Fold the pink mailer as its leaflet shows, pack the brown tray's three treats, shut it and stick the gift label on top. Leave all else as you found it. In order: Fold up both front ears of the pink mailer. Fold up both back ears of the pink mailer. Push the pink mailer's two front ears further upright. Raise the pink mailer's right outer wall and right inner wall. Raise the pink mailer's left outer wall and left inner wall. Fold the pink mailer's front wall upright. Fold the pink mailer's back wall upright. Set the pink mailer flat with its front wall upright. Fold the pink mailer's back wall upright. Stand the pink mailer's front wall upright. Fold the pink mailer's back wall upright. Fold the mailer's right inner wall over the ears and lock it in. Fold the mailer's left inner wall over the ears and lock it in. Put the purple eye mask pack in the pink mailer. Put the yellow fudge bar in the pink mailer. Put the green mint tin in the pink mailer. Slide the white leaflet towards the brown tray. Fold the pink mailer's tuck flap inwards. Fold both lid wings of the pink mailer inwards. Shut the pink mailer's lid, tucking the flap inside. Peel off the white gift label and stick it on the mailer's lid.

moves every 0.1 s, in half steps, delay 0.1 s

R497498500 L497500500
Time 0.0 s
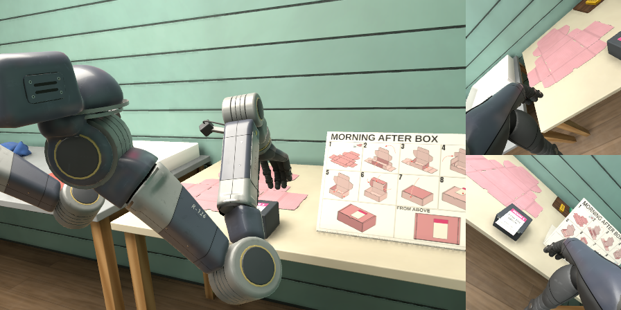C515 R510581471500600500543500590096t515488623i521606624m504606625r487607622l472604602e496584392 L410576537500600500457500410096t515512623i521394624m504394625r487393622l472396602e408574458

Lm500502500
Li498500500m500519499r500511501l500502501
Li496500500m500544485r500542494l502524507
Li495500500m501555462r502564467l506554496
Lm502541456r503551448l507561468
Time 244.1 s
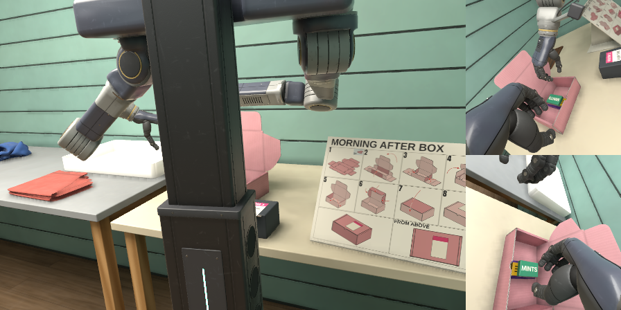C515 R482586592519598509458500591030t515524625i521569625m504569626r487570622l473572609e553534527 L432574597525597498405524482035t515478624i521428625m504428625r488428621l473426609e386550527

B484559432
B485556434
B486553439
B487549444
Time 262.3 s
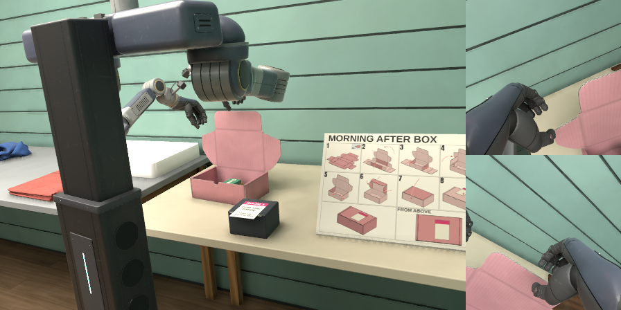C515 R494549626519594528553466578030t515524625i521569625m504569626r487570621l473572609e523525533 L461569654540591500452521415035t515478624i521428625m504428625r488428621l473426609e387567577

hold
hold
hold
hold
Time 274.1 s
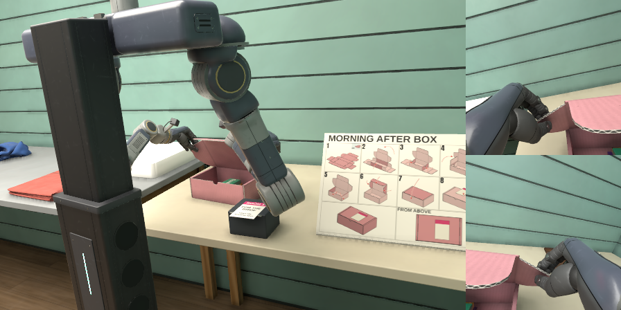C515 R519590592504579561579460546000t516539624i523551626m505553625r487549622l473549609e520582477 L456589636557579524483540410000t515463624i521450624m504449625r487449622l472451610e400588532

R494492506495526525500 L511494494473474496500
R491494505495526525500 L512494492473474496500e486496534
R491496505495526525500i497487495 L511496490474474498500
R491496505495526525500 L510496491473472496500
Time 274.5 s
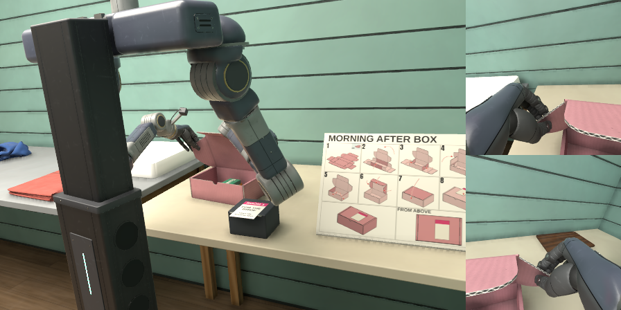C515 R518589593501582557593478531000t516539624i523551626m505553625r487549621l473549609e520579488 L458588636554582520502522403000t515462624i521449624m504449625r487451621l472451610e398587538

R491496505496526527500 L510496491473474496500
R491496505498528526500 L510496491475474495500
R491498505500528525500 L510498491475474493500
R489498504500528525500 L509498489475474493500
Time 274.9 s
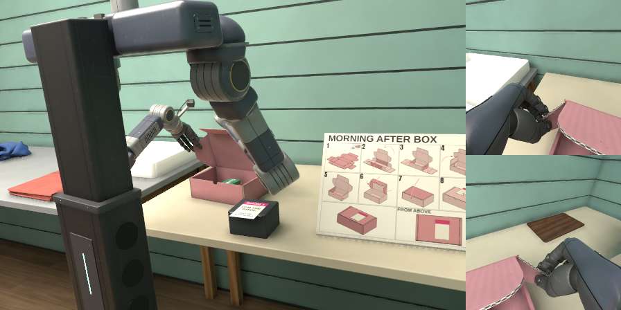C515 R516588594496584555599497512000t516539624i522552626m505552625r487549621l473549609e519576497 L460588634553583516523504403000t515462624i521448624m504450625r487452621l472451610e398586546

R489498504500526525500 L508498487474474492500
R490498503502526525500e495486529 L510498486476474491500
R490500503504528524500 L510500486475474489500t501482493r501503499
R490502503506528525500 L510502486475474487500
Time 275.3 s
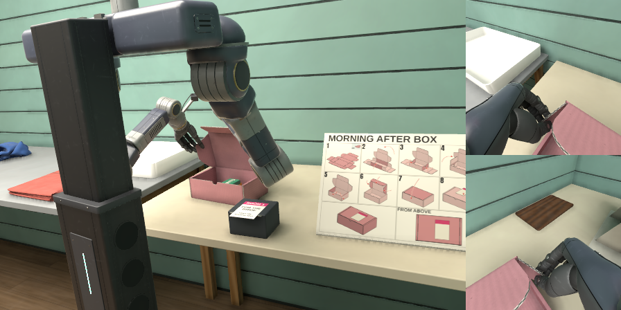C515 R514588595492583555599513495000t516538624i522552626m505552625r487549621l473549609e517574502 L461587633555582512539488409000t515462624i521448624m504449625r487452621l472451610e399584551

R490502503509526527500 L510502486476476485500
R490504503511526526500 L512504484477478482500
R492504501510524524500 L510504484477480482500
R496504499507514517500t502522492r501497499 L508504487484488488500
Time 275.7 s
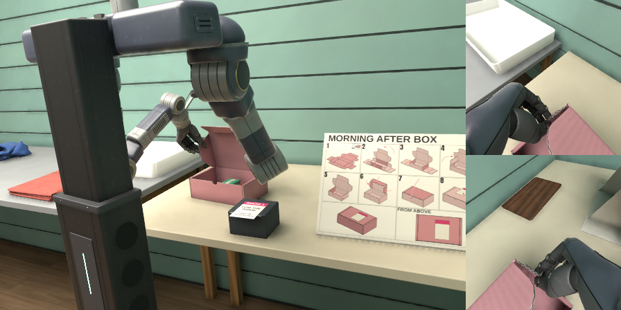C515 R511588596488578561592532477000t516537625i522551626m505552625r487549621l473549609e514573505 L463588631562578511553469421000t515463624i521448625m504448625r487451621l472451610e401583555

R500502500
hold
hold
R494510496509508510500 L503512484492494488500
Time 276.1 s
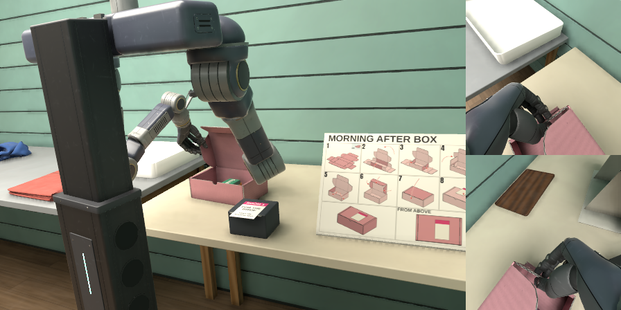C515 R510588597488576563588538472001t515536625i522551626m505553625r487550622l473549609e513573505 L463588630564576511557463427002t515464624i521448625m504447626r487451621l472451610e402583556

R486522488516514518500 L500522473487490481500
R482536476513506513500 L489538466491498484500
R482544472508494504500t504518494i498491497m500496498r501496498 L484546465495508491500t502483494i499505498m500507497r501503499
R489534480t503506499i499497499m500497499r500501500 L490536476t502494499i500502500m500503499r500501500
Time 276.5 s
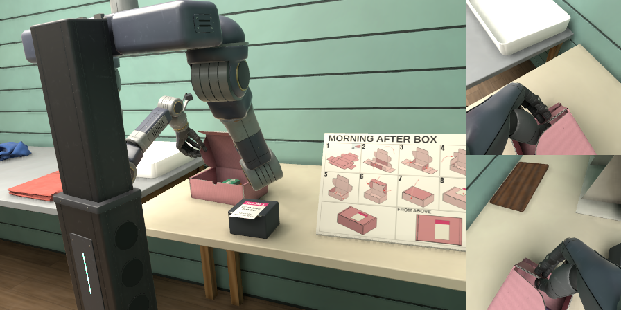C515 R508592594487571569584545469003t512535625i522551626m505555626r488549622l473549609e511577500 L462591627570571513557456431003t513466624i521448624m504446626r487451621l472451610e402585548

Rt503499500i500501500m500499499r499504502l500501500 Lt502500500i500499500m500500499r500499500l500499500
R501508502t503498500i501503501m500501499r499506502l500503500 L503508497496504499500t502501500i500499500m501498500r500497500l500497500
Rt503498499i500504500m500503499r500506501l500504500 Lt502502499i500498499m500497499r500495500l500496500
Rt502498500i500504500m500504500r500506500l500505500 Lt501503500i500497500m500496500r500495500l500495500
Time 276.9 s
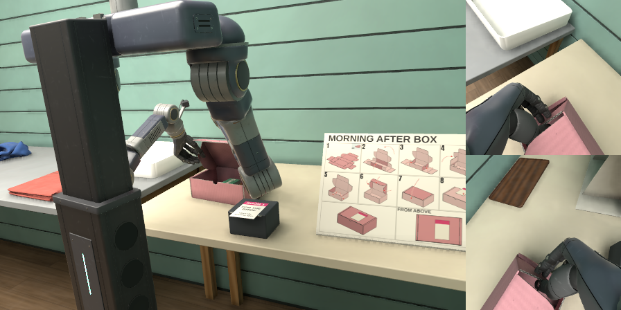C515 R506596592485570570585545472008t512531625i522552626m505555626r487551623l473550609e510580496 L460596624571570510555455430007t513467625i522445625m504445626r487450621l472450610e402587543

Rt501493499i499512498m500508500r500511499l499515500 Lt501507500i500491500m500491499r500491500l500487500
Rt501495500i500515498r500510500l500512500 Lt501507500i500490500
Rt501499500i499515496r500508499 Lt502506500i499491500r500491500l500492500
Rt501502500i499506499l500504500 Lt501500500i499496500r500494500l501495500
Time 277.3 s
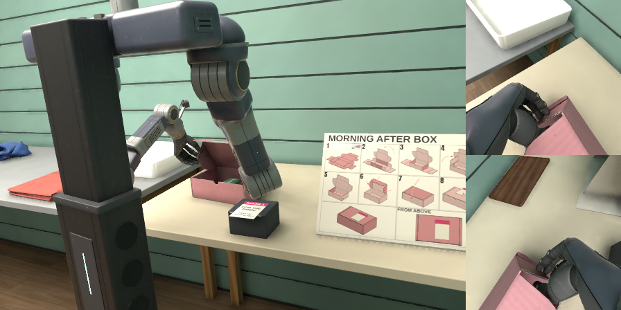C515 R506596592484570570584546473021t514527624i522562626m505563625r487562622l472563609e510580496 L461596624571570509554454430021t514473624i522437625m504437625r487442621l472438610e402587543

R498498494i499499501m499500500 L498500494t500496500i500501500
R486496477t500502500i500495502 L484498478
R476496457i500496501 L469496462
R486496444e493516460 L455494464
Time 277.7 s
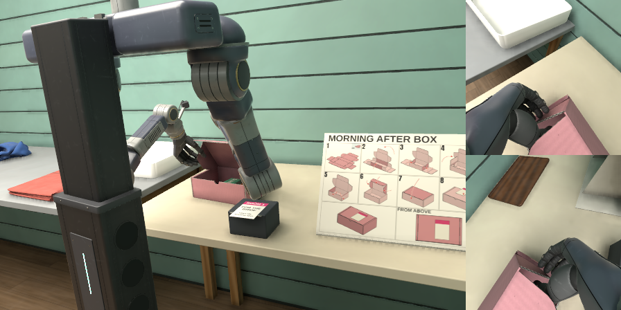C515 R504596589484570569584546473021t515529625i521566626m504564625r487565621l472567609e508581493 L459596621571570509554454430021t515471624i521435625m504435625r487436621l473433610e402588537

R507496439 L444494483
R537496440r500499500 L433496513
R557492450500498500500t500497500i500503500m500504500r500503500l500504500 L430500537500502500500t500505500i500495500m500495500r500494500l500495500
R549460490497492497500t500488500i500512500m500512500r500511500l500512500 L454504540506514500500t500513500i500487500m500487500r500489500l500488500
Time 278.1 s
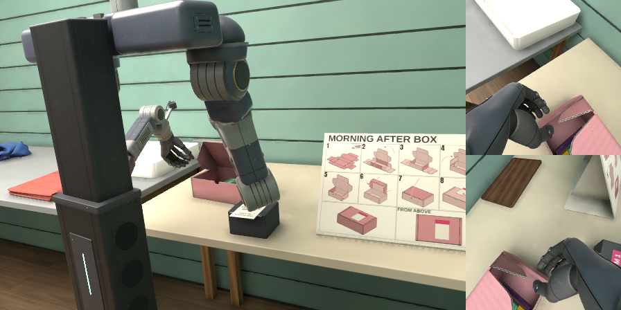C515 R506595578484570570584546473020t515529625i521564626m504564625r487565621l472567609e507585483 L448595619571570509554454430021t515471624i521436625m504435625r487436621l473433610e403588532

R530426534493484492500t500480500i500520500m500520500r500518500l499519500 L483508533513528502500t500521500i500479500m500480500r500483501l499479500
R517412558492476488500t500478500i500521500r500516501l500519500 L499510530518532503500t500525500i500475500m500475500r500478501l499478498
R509414560489474487500m500514500r500514500e554442594 L502510531518532503500t500526500i500474500m500478501r501480501l500481495e486498515
R497424556489472485500 L500510527518532503500t500521499i499482500m500479500r500479499l501486494e483496518
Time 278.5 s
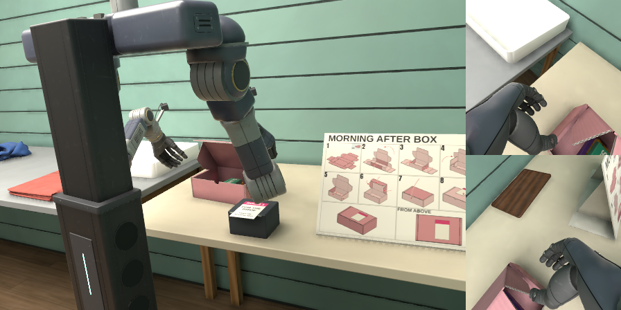C515 R514583582480574565589541481056t515512625i521583626m504582625r487581622l472586609e513580492 L442597627571570502542460418061t515490625i522415625m504415625r487418622l472412610e401588536

R489434550489470485500l501502500 L502510525518532503500t500513498r500486499
R483446545489468485500r500502500 L506510523518532503500i500496499r500490499l500493496
R481456544489468485500 L507510523518534503500r500494500l499496498
R478464541489468485500 L507510523517534501500r500497500
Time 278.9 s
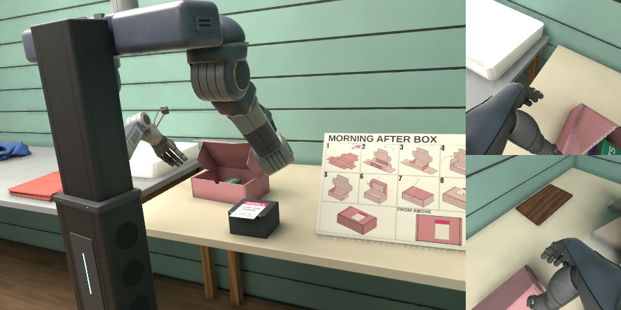C515 R512569593476582553596529498070t515504625i521589626m504589625r487589622l473591609e520567509 L443600633569572494520472406096t515512623i521396625m504395626r488396622l473398604e398587540

R475466540489468485500 L507508523517532501500
R473470538489468485500 L509510520518532503500
R471474535489468485500 L512510517518532503500
R471476533491468486500 L513508519518532503500
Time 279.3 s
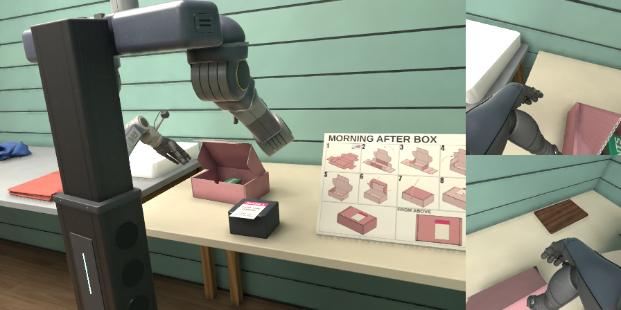C515 R507562602475589538596519520071t515504625i521589626m504589625r487590622l473590609e521557519 L444602638566574486496485401096t515512623i521395624m504394626r488393622l472396602e395585546

R469476533491470486500 L514508518518532503500
R467480534489470485500 L516510516518532503500
R466484532489468485500e489454531 L517510513518532503500
R464488531489468485500 L519508513517534501500
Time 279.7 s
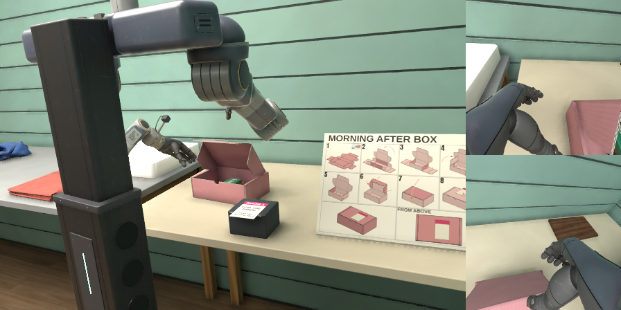C515 R499557611478595523589510544071t515504625i521589626m504589625r487590622l473590609e518545528 L447605643559578479469499405096t515512623i521395624m504394626r488393622l472396602e392582555

R462492527489468485500 L521508512518534503500
R457498522489470485500 L521510512518532503500
R454506519489470485500 L522510510518532503500
R446518515489468487500 L521508508518532503500
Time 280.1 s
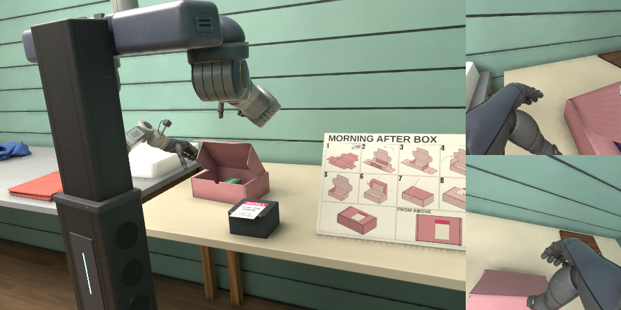C515 R492556616485598511579505561071t515504625i521589626m504589625r487590622l473590609e514539532 L451607646553581476448508415096t515512623i521395624m504394626r488393622l472396602e392578562

R442530510491468486500 L524508509518532503500
R433550501491470486500 L526508508517532501500
R432562493489474487500 L527508506517532501500
R458542493493484492500 L528510503518532503500
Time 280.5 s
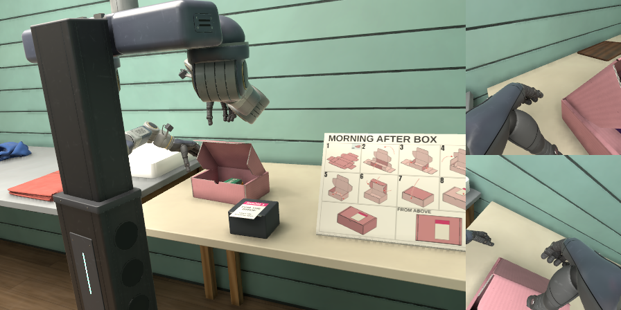C515 R479563619494600500563503578071t515504625i521589626m504589625r487590622l473590609e506538535 L456610648546585474429517432096t515512623i521395624m504394626r488393622l472396602e394573571

R486512496 L528508503518534503500
R501500496 L530508503518534503500
L530508503516530503500
L517504501511518501500
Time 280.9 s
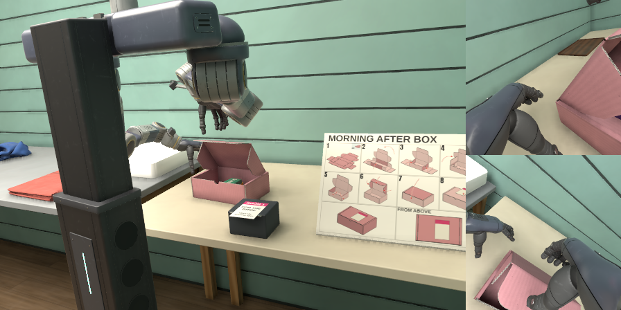C515 R473569618498600497557504582071t515504625i521589626m504589625r487590622l473590609e503540535 L462613650538589474414523455096t515512623i521395624m504394626r488393622l472396602e399567580

hold
hold
L499498496
hold
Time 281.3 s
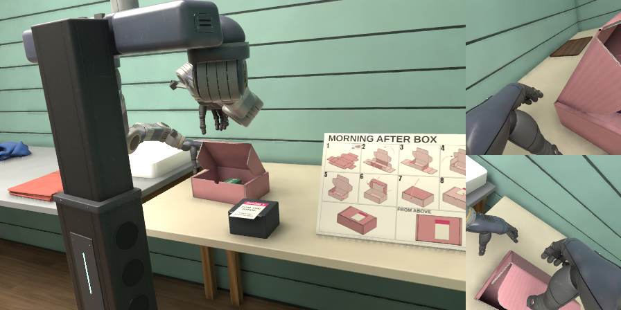C515 R474569618498600497558504582071t515504625i521589626m504589625r487590622l473590609e503540535 L464613651535590476411525463096t515512623i521395624m504394626r488393622l472396602e401564583

hold
R503498497 L503498497
R503498497
L501496496
